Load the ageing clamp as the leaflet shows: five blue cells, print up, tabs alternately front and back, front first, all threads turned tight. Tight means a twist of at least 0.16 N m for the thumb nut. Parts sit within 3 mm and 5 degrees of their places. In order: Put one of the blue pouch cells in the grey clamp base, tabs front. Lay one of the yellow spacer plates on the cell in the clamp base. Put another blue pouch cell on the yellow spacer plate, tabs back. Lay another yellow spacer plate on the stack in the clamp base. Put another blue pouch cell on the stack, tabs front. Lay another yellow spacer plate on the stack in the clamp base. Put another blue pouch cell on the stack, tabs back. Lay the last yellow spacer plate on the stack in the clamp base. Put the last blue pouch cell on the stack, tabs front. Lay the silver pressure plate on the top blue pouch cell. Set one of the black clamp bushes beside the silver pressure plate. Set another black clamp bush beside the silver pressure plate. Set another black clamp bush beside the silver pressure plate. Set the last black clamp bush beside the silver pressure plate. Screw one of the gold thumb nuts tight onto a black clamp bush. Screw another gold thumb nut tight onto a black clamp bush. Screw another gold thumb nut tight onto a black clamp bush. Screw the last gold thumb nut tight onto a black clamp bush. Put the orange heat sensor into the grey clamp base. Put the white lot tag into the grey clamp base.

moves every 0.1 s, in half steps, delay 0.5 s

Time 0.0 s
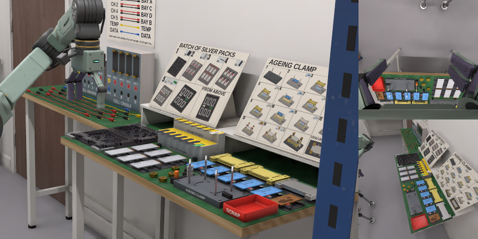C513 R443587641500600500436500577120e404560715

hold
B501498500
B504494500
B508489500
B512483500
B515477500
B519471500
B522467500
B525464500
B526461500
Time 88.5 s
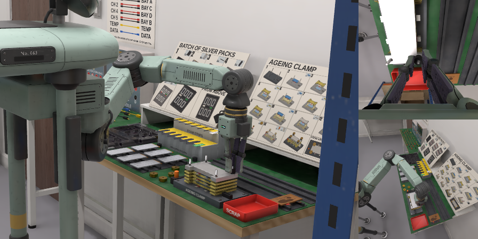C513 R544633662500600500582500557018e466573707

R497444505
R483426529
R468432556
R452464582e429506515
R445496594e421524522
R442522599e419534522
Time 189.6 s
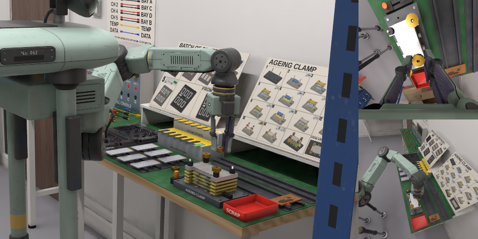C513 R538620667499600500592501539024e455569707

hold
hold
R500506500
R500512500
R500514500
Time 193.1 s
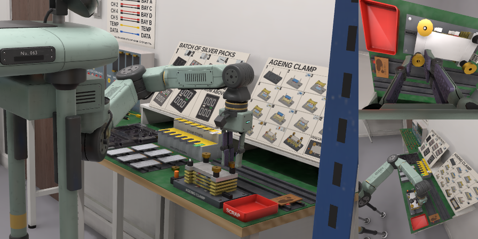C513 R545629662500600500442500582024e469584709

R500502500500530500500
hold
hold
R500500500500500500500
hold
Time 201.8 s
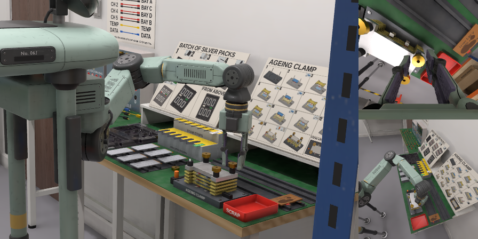C513 R545629662500600500597500477033e466575707

R501502502500628500500e510534508
R501502502500628500492e501512504
R502502499500628500500
R502502499500626500500e498498501
R502502499500624500500
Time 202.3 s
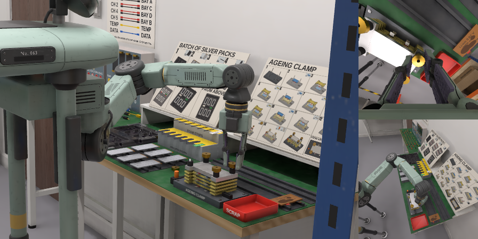C513 R544629662500600500590500457024e468580708

R500502500500624500500e496492499
R500502500498628501500e498500501
R500502500498628501500e498494499
R500502500500626500500e500500500
R499502498500628500500e500500500
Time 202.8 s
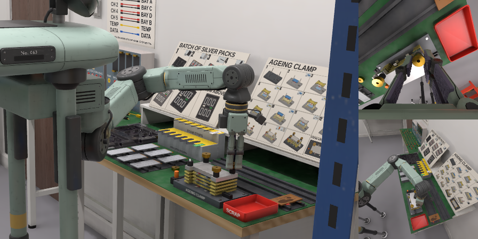C513 R544629662500600500500500400024e470585709

R499502498500628500500e500500500
R499502498500626500500
R499502498500626500500e500500500
R498502501500626500500e498500501
R498502501500626500500e498500501
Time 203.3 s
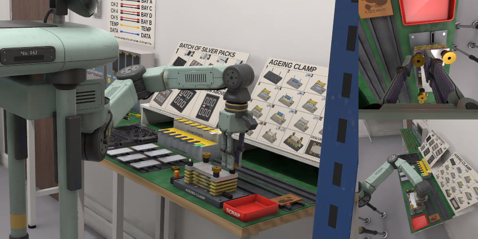C513 R545629662500600500405500468024e469584709

R498502501501624502500e500500500
R498502501501626502500e504502499
R498502501501628502500e499494498
R498502501500628500500
R498502501500620500500
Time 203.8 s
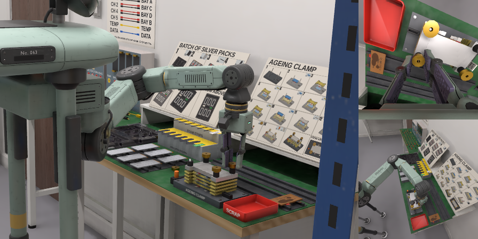C513 R545629662501600500422500563024e469584710

R499502502501578502500e507516502
R499502502501532502500
hold
hold
R500500500500500500500
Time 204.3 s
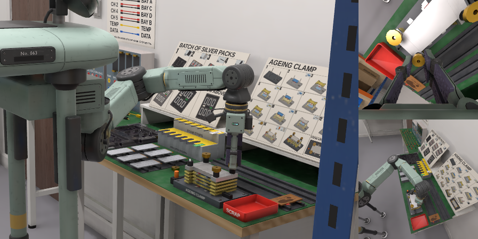C513 R545629662500600500532500595024e470587710

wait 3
R501500502500448500510
R499502502500398500509
R499500502500372500500
R500500500500374500500
R500498500500374500500e485454490
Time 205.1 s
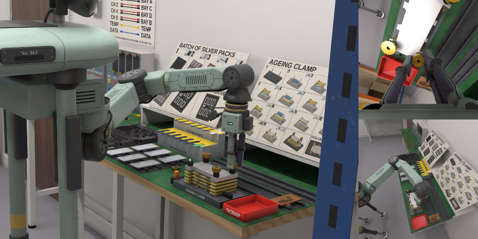C513 R545629662500600500546500589024e470587710

R500500500500374500500
R500500500500372500500e495482495
R500500500500372500500
R500500500500372500500e501504502
R500498500500372500500e498496499
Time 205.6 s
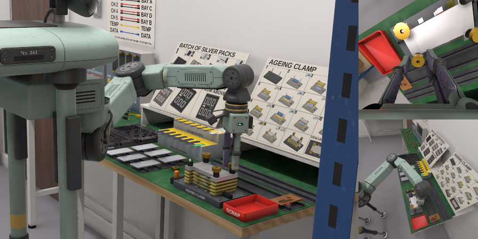C513 R545630662500600500469500595033e468580709

R500500500500374500500e501510504
R500500500500376500500e498496499
R500500500500372500500e501504502
R500500500500372500500e500502500
R500500500500376500500e501510504
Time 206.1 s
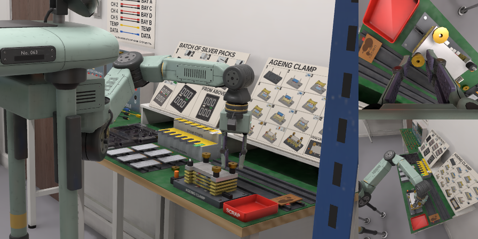C513 R544629662500600500400500501033e466575707

R500500500502374499500e500500500
R500500500502376499500e502500499
R500500500500372500500e499496498
R502500499500372500500e501504502
R500500500500370500500e500498500
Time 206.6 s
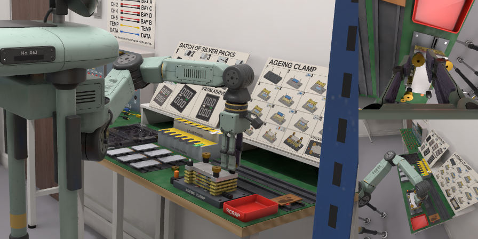C513 R544630662500600500456500410033e466575707

R499500498500374500500e501504502
R500500500500374500500e498496499
R500500500500376500500e500502500
R500500500500390500485
R500500500500472500500
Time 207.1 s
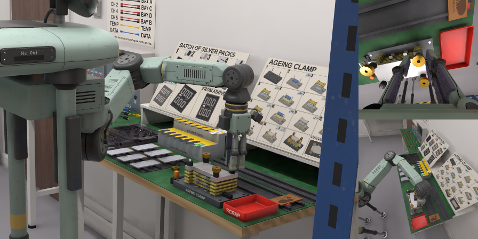C513 R545629662500600500552500415033e466575707

R500500500500564500500
R500502500500616500500e514546513
R502502499500628500500
R500502500500628500500
R500502500500626500492e507524504
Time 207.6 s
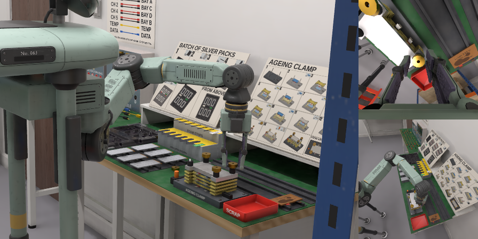C513 R545630662500600500600500506032e466575707

R500502500500626500500e502508501
R500502500500626500500e502508501
R500502500498626501500e500500500
R500502500500628500500
R499502498500626500500e499494498
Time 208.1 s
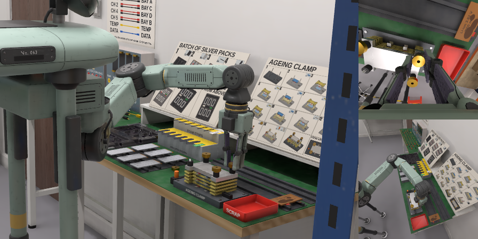C513 R545630662500600500563500422024e469584709

R500500500501626502500
R498500501501624502500e498492499
R498500501500624500500e498498501
R498500501500628500500e501506502
R498500501500626500500e500500500
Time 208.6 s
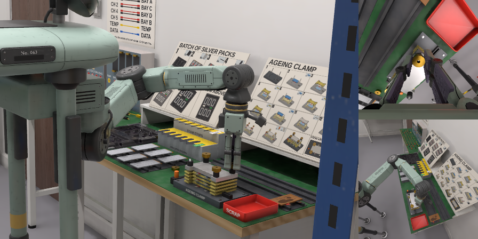C513 R545630662501600500456500410024e469585710

R498500501500628500500
R498502501500626500500e498492499
R499502502500626500500e498500501
R499502502500628500500e498492499
R499502502500628500500e500502500
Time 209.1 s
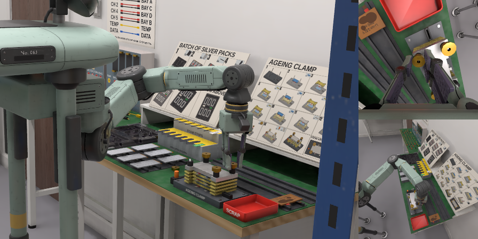C513 R545630662500600500401500488024e469585710

R501502502500626500500
R501502502500624500500
R501502502500618500500
R501502502500578500500
R501500502500532500500
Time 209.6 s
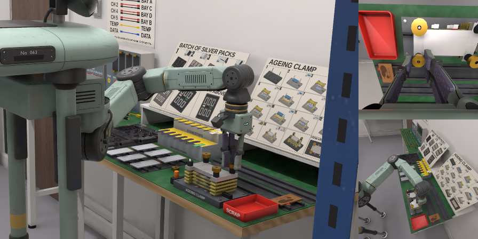C513 R545630662500600500447500585024e469585710

hold
hold
R501500502500450500510
R501500502502400499509
R501500502502374499500e486456494
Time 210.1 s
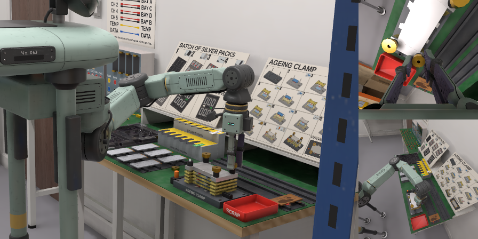C513 R544630662500600500541500591024e471590710

R500500500500372500500
R500500500500374500500
R502500499499374498500
R500500500499374498500
R500498500500374500500e492474494
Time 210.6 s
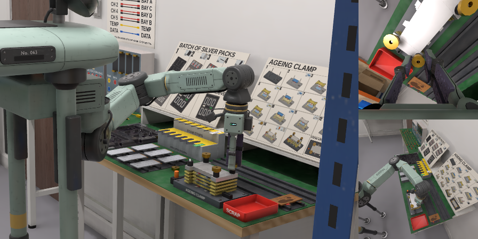C513 R544630662500600500501500600033e470585710

R500500500500376500500e497486497
R502500499500374500500e500500500
R500500500500372500500e498500501
R500500500500374500500e501504502
R500500500500374500500e498498501
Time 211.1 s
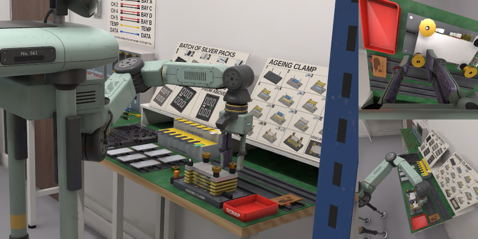C513 R545630662500600500415500553033e467577708

R499500498500376500500e497490497
R500500500500376500500e498496499
R500500500500372500500e502506501
R500500500500374500500e501506502
R500500500500374500500e501504502
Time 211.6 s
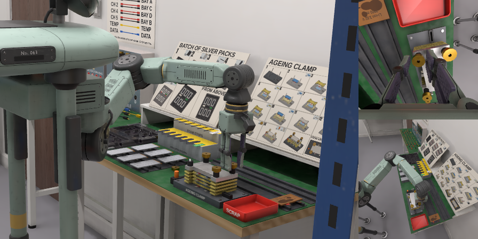C513 R545630662500600500415500447033e467576707

R500500500500372500500e500500500
R500500500500374500500e500500500
R500500500500374500500e499496498
R500500500500374500500e502502499
R500500500500372500500e502500499
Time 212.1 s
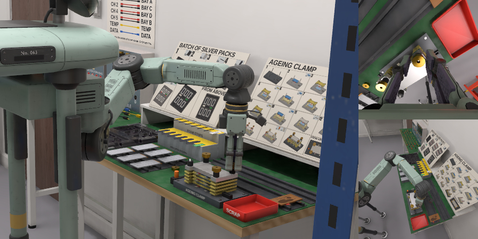C513 R545630662500600500521500402033e467576707

R500500500500388500467
R500500500500474500500
R498500501501564502500
R500500500500618500500e514546513
R500500500500628500500
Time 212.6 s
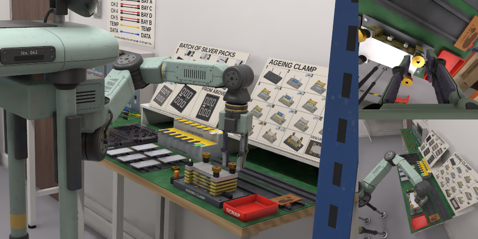C513 R545630662500600500597500477033e466576707

R500500500500626500500
R500500500500628500500
R500500500500628500500e502510501
R500500500500626500500
R500500500500624500500e498494499
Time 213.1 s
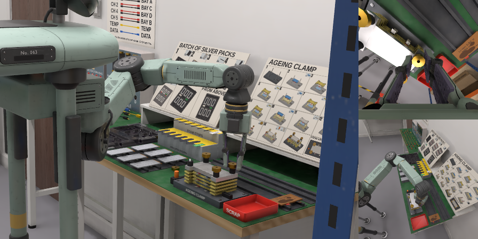C513 R544630662500600500594500466024e467578708

R500500500500626500500
R500500500500626500500e498492499
R500500500498628501500e500498500
R500500500500624500500
R500500500500626500500e502500499
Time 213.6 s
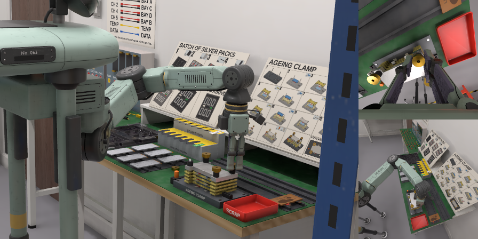C513 R544630662500600500510500401024e469585710

R500500500501626502500
R499500498500628500500e496492499
R498500501500626500500e498502501
R498500501500626500500e498492499
R498500501501626502500e500498500
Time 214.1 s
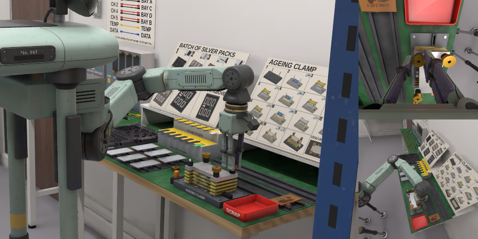C513 R545630662500600500415500447024e469585710

R498500501500628500500e502502499
R498500501500628500500e499496498
R498500501500628500500
R501500502502626499500
R502500501500620500500
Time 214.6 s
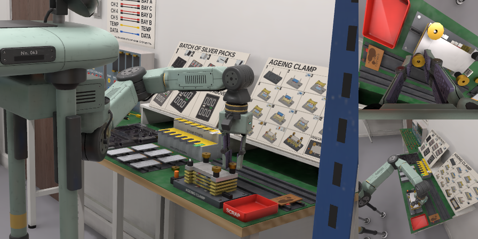C513 R545630662500600500415500553024e469585710

R502500501500578500500
R500502500500534500500
hold
R501500502500502500500
hold
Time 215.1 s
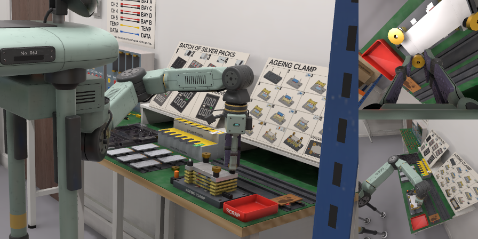C513 R544630662500600500511500599024e470587710

hold
R501500502500500500510
R501500502500500500509
hold
hold
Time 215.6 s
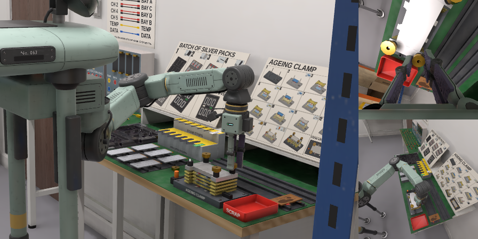C513 R545630662500600500545500589024e471590710

hold
hold
R498468501500498500500
R495432505500488500500
R480408526502452499500
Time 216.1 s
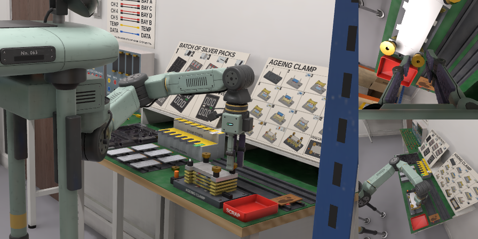C513 R545630662500600500545500589033e471590710

R462412552500412500500e437428496
R444442577500386500500
R435478588500382500500
R432508593500380500500
R436522592500378500500
R437534588500376500500
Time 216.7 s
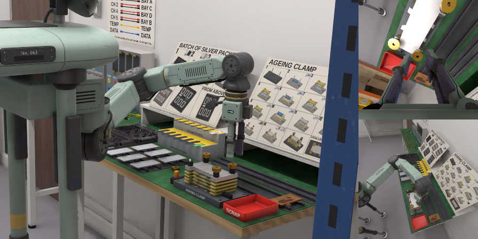C513 R543619664500600500533500594033e469584709

R440540583500378500500e409482485
R442546582500378500500
R442552578500380500500e430498486
R444562577500380500500e439528498
R444572577500380500500e446532498
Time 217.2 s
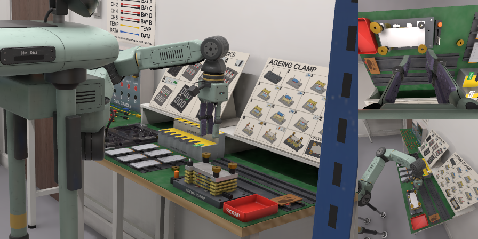C513 R527613686501600500435500576033e443574710

R452580567500390500500
R459582555500404500500
R474568534500434500500
R488552518502464499500
R497526505502486499500
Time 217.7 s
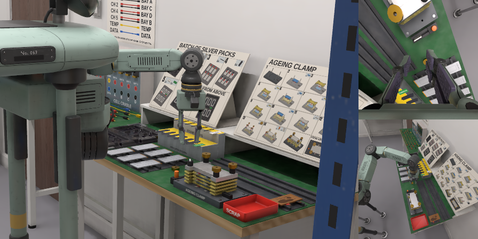C513 R511628709500600500406500467033e419576707

hold
hold
hold
hold
R502520499
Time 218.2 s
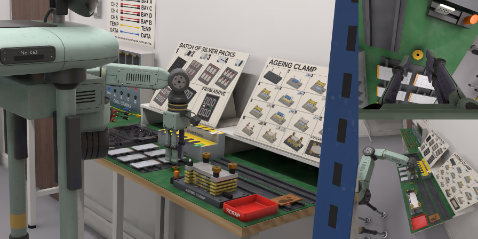C513 R504645719500600500442500418033e414580707

R504536499
R502538499
R500522500
R500510500500500500500
hold
R500500500
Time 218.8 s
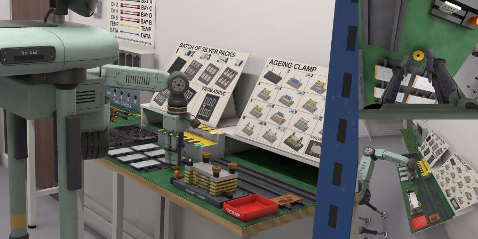C513 R504648719500600500443500418033e414581708

R500500500500500500487
hold
R500500500
hold
hold
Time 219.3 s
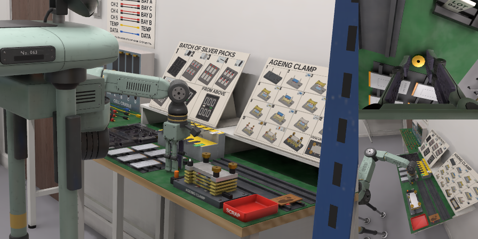C513 R504652719500600500443500418033e414583708

hold
R500500500500500500494
hold
hold
hold
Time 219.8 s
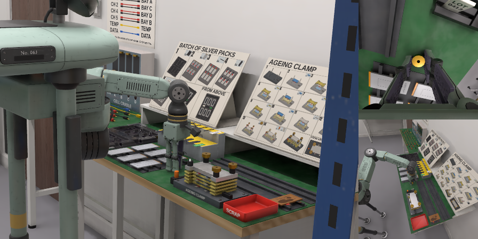C513 R504652719500600500443500418024e414583708

hold
R500480500500488500500
R501458498500470500500
R503436489500438500500e502472491
R504428478500408500500e504472491
R508430469500390500500e505484496
R508440461498388501500e512484497
R510448454498386501500e512488499
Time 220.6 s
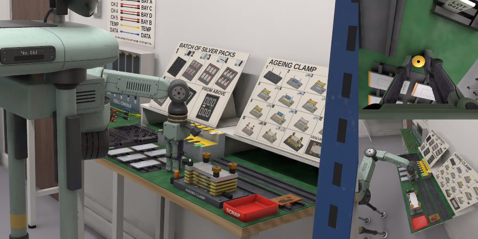C513 R504650719500600500448500415024e414580707

R511456449498388501500e515496502
R514462444500384500500e516482498
R514468444500386500500e516480498
R515472440500386500500e519468493
R515480440498392501500e520478497
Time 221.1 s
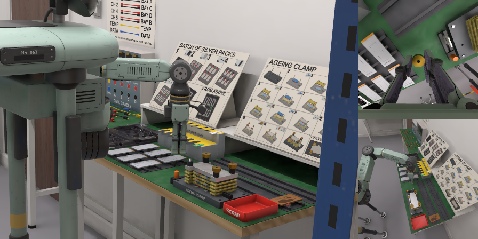C513 R505634713500600500521500402024e415576706

R516484436498390501500e523472494
R517488433498390501500e529486500
R516496429500392500500e531498508
R516504429500396500500e531486500
R513514442500422500500e526484497
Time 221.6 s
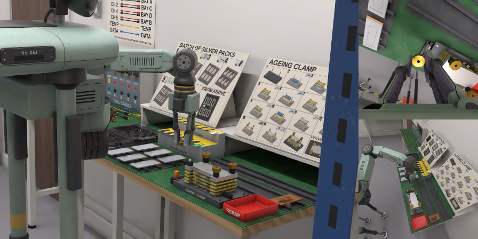C513 R509624697500600501596500474024e420569705

R508522462498456501500e521510509
R504520482498482499500e511526516
R501510496
hold
R500500500
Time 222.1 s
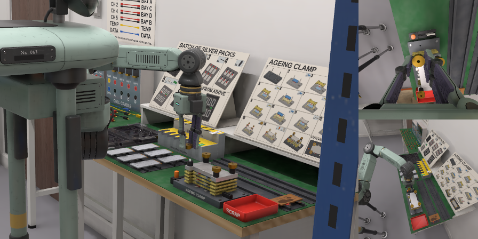C513 R513623680499600501578500563024e428565704

hold
R500504500
R500510500
R500514500
R500512500
